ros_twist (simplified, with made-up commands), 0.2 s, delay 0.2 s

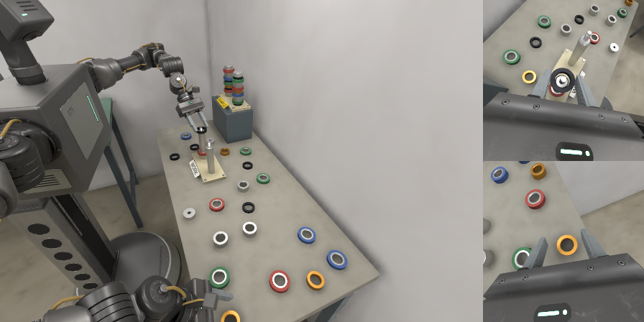R 483 -539 58, 71 -2 -71, -2 -100 0, 65. L 490 143 175, 34 -62 -71, -88 -48 0, 46. Base. Camera 457 -729 667, 19 76 -62, 97 -23 1

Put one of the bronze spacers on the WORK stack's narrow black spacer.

right_twist: {linear: {x: 0.002, y: 0.000, z: -0.062}, angular: {x: 0.00, y: 0.00, z: 0.00}}
right_gripper: {position: 0.065}
left_twist: {linear: {x: 0.000, y: -0.001, z: -0.084}, angular: {x: 0.00, y: 0.00, z: 0.00}}
left_gripper: {position: 0.037}
cmd_vel: {linear: {x: 0.000, y: 0.000}, angular: {z: 0.00}}
